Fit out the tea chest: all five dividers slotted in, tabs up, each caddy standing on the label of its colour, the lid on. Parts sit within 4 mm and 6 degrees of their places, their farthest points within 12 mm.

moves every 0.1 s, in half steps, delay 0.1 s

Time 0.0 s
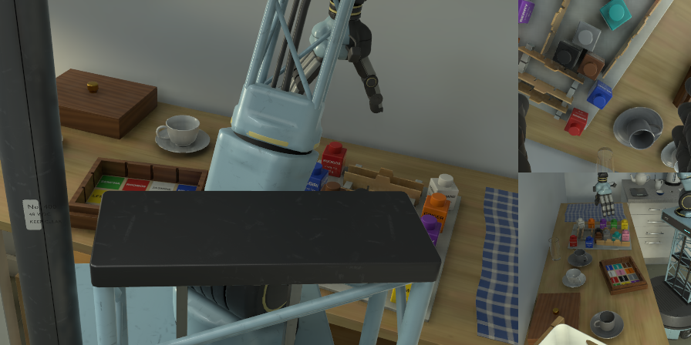C532 R547642544500600500401500490152t500408676i530590678m500590678r470590678e530514445

hold
Ri500503499r500503499
Ri500513494r500513494
Ri500520490r500520490
Ri500528482r500528482
Ri500522485r500522485
Ri500515489r500515489
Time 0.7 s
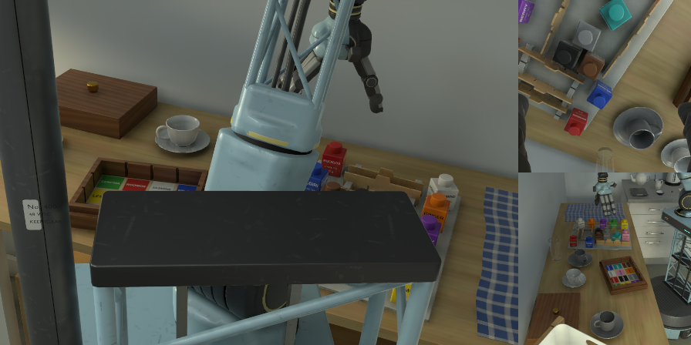C532 R547642544500600500401500490152t500407676i530618663m500590678r470618663e530514445

Ri500507494r500507494
hold
hold
Rt500504500m500497500
R500502500t500507500m500493500
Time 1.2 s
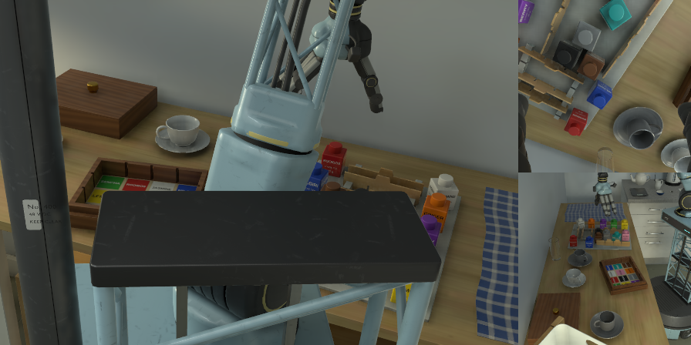C532 R547642544500600500401500490152t500408676i530620661m500589678r470620661e530514445

Rt500510500m500490500
Rt500511500m500490500
Rt500510499m500490499
Rt500508499m500490499
Rt500506499m500489499
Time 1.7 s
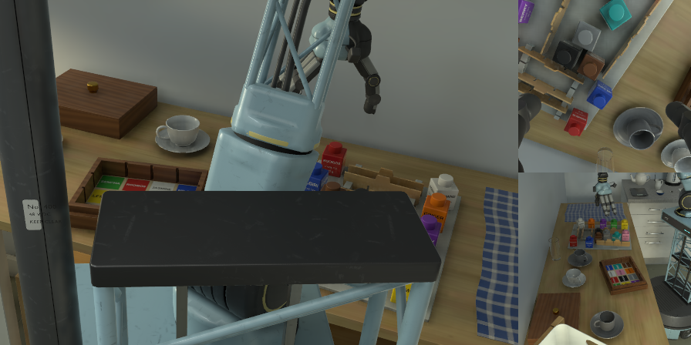C532 R547642544500600500401500490127t500423676i530620661m500573678r470620661e530514445

Rt500506500m500489500
Rt500507500m500489500 B500500501
Rt500508500m500489500 B500500505
Rt500508500m500489500 B500500511
Rt500509500m500489500 B500500520
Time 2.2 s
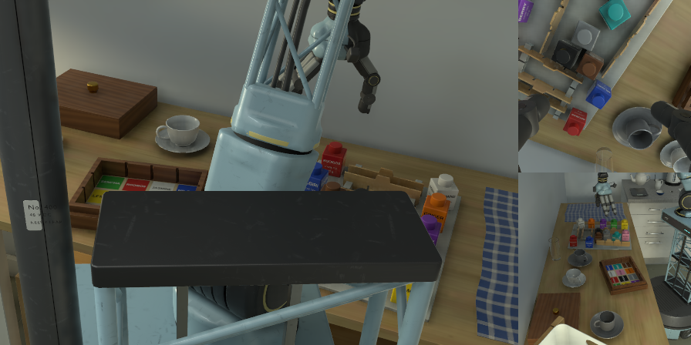C532 R545642544500600500401500488101t500432676i530620661m500557678r470620661e529514446

Rt500509500m500488500 B500500527
R498500501t500509500m500488500 B500500535
Rt500509500m500488500 B500500542
R497500499t500509500m500488500 B500500549
R497500499t500509500m500488500 B500500555
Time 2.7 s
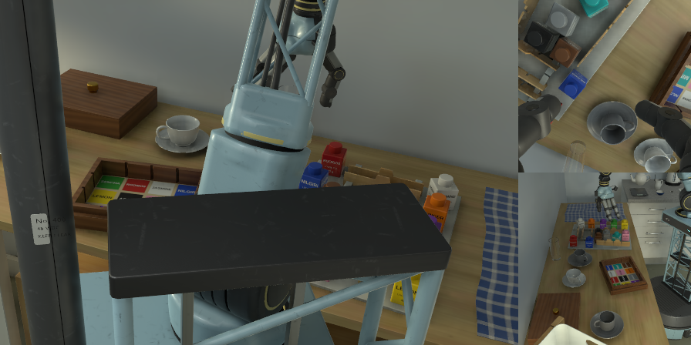C532 R524642548500600500403500476072t500444676i530620661m500539678r470620661e522514448

Rt500509500m500488500 B500500560
R498500501t500510500m500489500 B500500565
Rt500512500m500489500 B500500570
Rt500512500m500489500 B500500575
Rt500512500m500496500 B500500578
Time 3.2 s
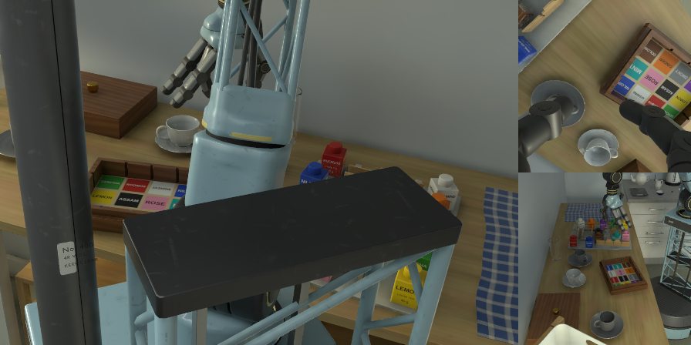C532 R487642548500600500411500454041t500458676i530620661m500523678r470620661e508514450

Rt500512500m500495500 B500500581
Rt500512500m500497500 B500500583
Rt500513500 B500500585
Rt500513500m500498500 B500500585
Rt500503498i500504497m500493498r500504497 B500500585
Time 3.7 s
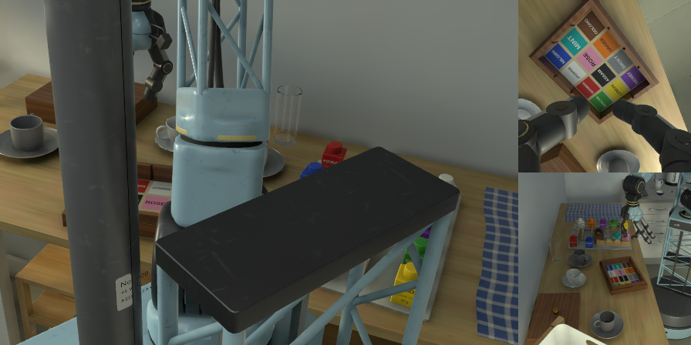C532 R441642536500600500429500430019t500475676i530620661m500518678r470620661e490514448

Rt500501499i500504496m500500501r500504496 B500500584
R499498498t500502500m500501501r500504496 B500500583
Rt500505499i500501499m500496498r500501499 B500500581
Rt500499501i500502499m500501500r500501499 B500500578
Rt500501500 B500500574
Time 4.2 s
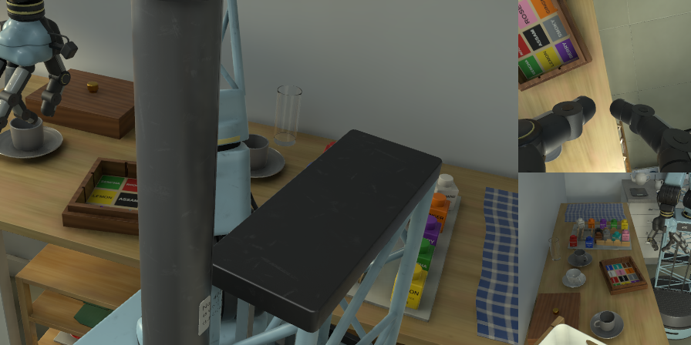C532 R402642511500600500452500413011t500479675i530624657m500514677r470624657e474514441

R501500502t500501500m500499500 B500500569
Rt500508498i500496503m500489496r500495504 B500500565
Rt500501500i500501499m500501500r500501500 B500500560
Rt500501501i500503497 B500500554
R503500501i500505496 B500500547
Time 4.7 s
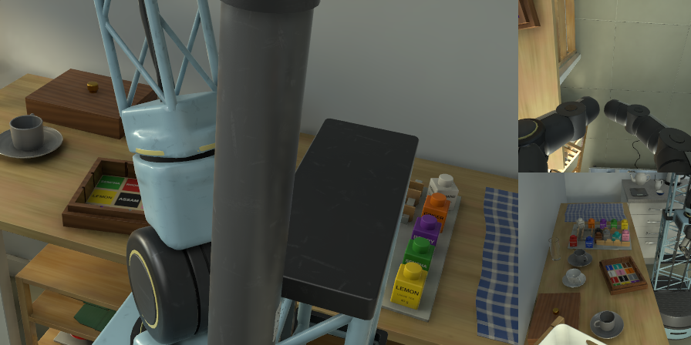C532 R378642485500600500472500404008t500482675i530621660m500513677r470624658e463514433

Rt500499501i500505496 B500500541
Ri500503497 B500500534
Ri500501499 B500500526
Ri500501499 B500500518
R501500502 B500500511
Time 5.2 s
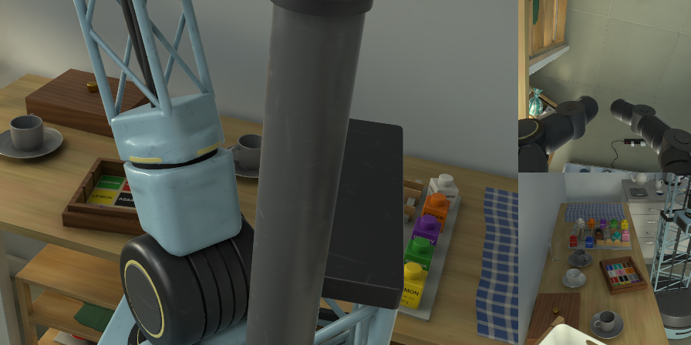C532 R368642470500600500483500401012t500481676i530623659m500516678r470624657e459514428

R501500504 B502500504
B508500497
B519500490
B532500484
B543499479
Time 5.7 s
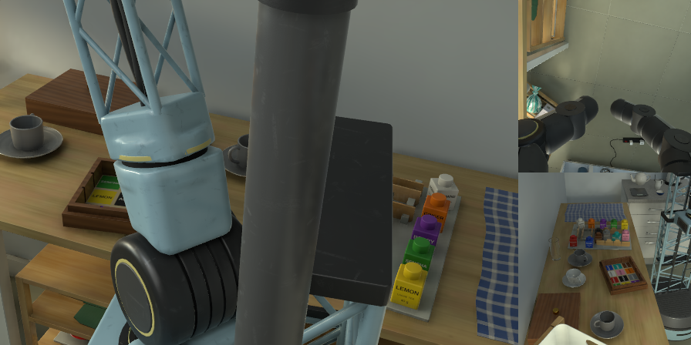C532 R363642473499600500482500402012t500481676i530623658m500516678r470624657e452514429

B552499475
B560498472
B566498470
B569498468
R501500502 B571498468
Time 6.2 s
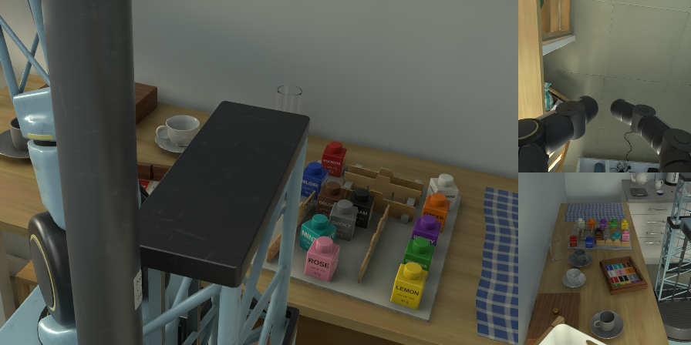C532 R342642494500600500472500404012t500481676i530623658m500516678r470624657e427514441

B570498468
B567498469
B562498472
B555499475
B546499480
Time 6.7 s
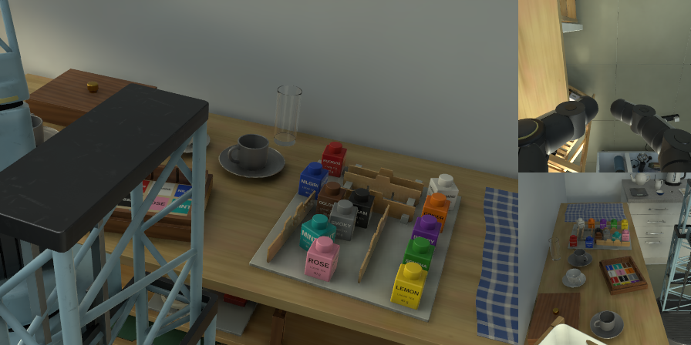C532 R322642518500600500462500407012t500481676i530623658m500516678r470624657e401514456

R501500497 B535499484
R501498497 B524499488
B511500495
R501498497 B503500497
B499500493
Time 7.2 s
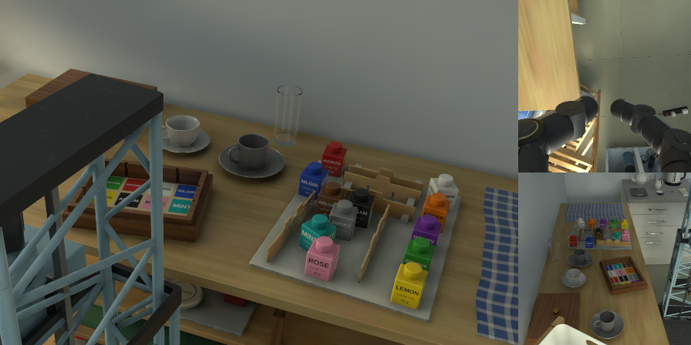C532 R316642526500600500459500409012t500481676i530623658m500516678r470624657e393514462

B500500485
B500500478
B500500471
R503500501 B499500466
B500500459
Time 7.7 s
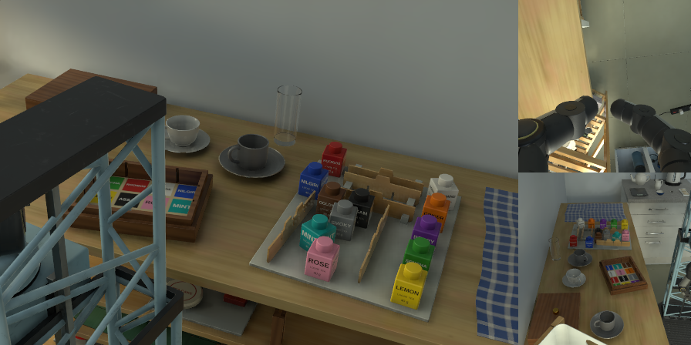C532 R326642535500600500452500412012t500481676i530623658m500516678r470624657e397514465

B500500454
B500500448
B500500443
B500500438
R501500502 B500500434
